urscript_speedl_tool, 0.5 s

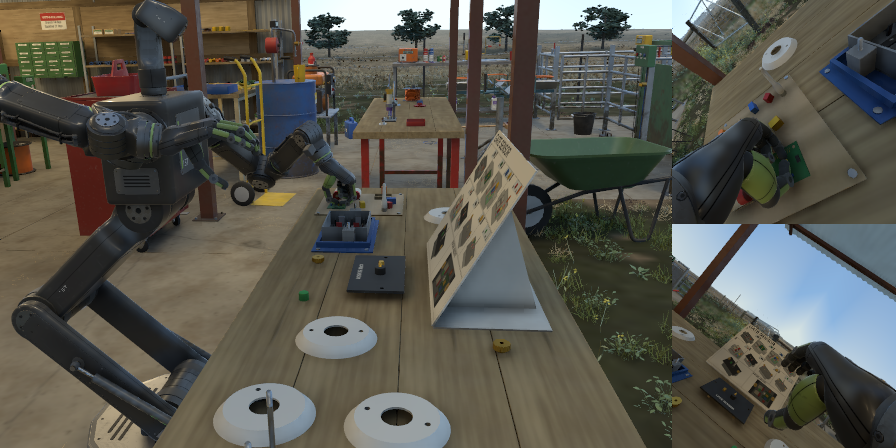R -182 215 1088, 69 71 11, 71 -70 10, 70, tips 15 5 125, 21 89 126, 4 89 125, -12 90 122, -27 91 108. L -2 462 1696, -10 100 -1, -99 -10 9, 0, tips 17 -37 106, 19 -52 107, 6 -44 69, -10 -40 61, -21 -40 55. Base. Camera 460, -1 29 96, 100 3 0

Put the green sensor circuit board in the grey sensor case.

speedl(in_tool([0.000, 0.000, 0.000, 0.00, 0.00, 0.00]), a=5) # right
rq_move(71) # right
set_thumb([0.000, 0.000, 0.000]) # right
set_index([0.000, 0.000, 0.000]) # right
set_middle([0.000, 0.000, 0.000]) # right
set_ring([0.000, 0.000, 0.000]) # right
set_little([0.000, 0.000, 0.000]) # right
speedl(in_tool([-0.001, 0.002, -0.019, 0.00, 0.00, 0.00]), a=5) # left
rq_move(255) # left
set_thumb([0.001, -0.003, -0.001]) # left
set_index([0.000, 0.000, 0.000]) # left
set_middle([0.000, -0.001, -0.010]) # left
set_ring([0.000, -0.001, -0.005]) # left
set_little([-0.001, -0.001, -0.006]) # left
set_base([0.000, 0.000, 0.000])
